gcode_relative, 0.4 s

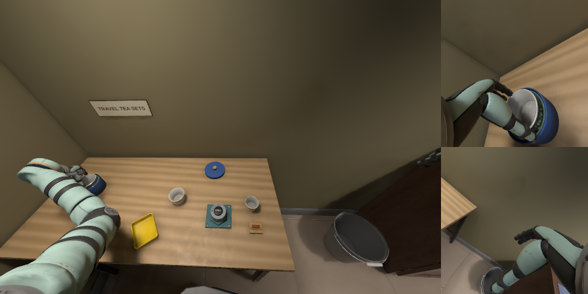R 424 -373 339, 0 0 -100, 100 0 0, 81, tips 13 -10 103, 18 89 104, 3 90 105. L 417 705 70, 0 0 -100, -75 -66 0, 50, tips 12 5 105, 13 -79 106, 5 -38 53. Base. Camera 170 19 603, 72 17 -68, 20 -98 -4

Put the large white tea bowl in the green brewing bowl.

T2 G91 G1 X0.0 Y0.0 Z0.0 A0.0 B0.0 C0.0 S53.6
T2 M100 (thumb) -0.1 6.6 -1.4
T2 M100 (index) -0.2 -6.6 -1.1
